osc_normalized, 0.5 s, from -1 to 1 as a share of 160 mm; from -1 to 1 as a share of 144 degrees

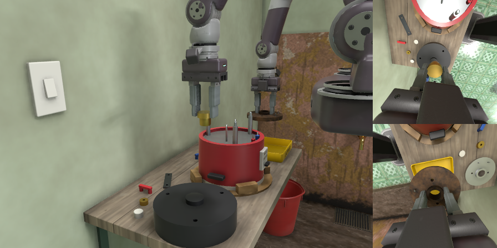R 349 -245 173, -1 1 -100, 100 0 -1, 44. L 366 209 258, 0 0 -100, -100 -2 0, 36. Base. Camera 59 804 402, 50 -83 -25, -86 -51 -3

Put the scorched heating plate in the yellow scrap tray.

[-0.022, -0.105, -0.488, 0.000, 0.000, 0.000, 0.29, 0.000, 0.000, 0.000, 0.000, 0.000, 0.000, 1.00, 0.000, 0.000, 0.000]
